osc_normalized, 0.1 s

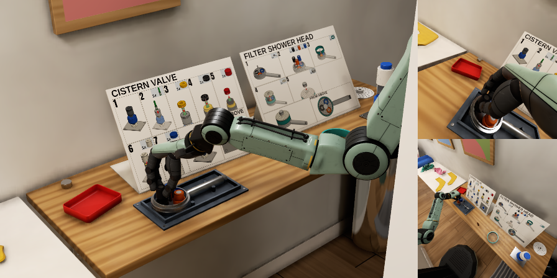R 662 309 75, 15 19 -97, 99 -5 14, 18, tips 19 35 148, 31 72 150, 8 71 149, -13 52 67. Base. Camera -368 1170 908, 62 -63 -46, -73 -69 -4

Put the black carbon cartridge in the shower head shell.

[-0.003, 0.002, -0.012, 0.000, 0.000, 0.000, 0.95, 0.000, 0.000, 0.000, 0.000, 0.000, 0.000, 0.000, 0.000, 0.000, 0.000, 0.000, 0.000, 0.000, 0.000, 0.000]
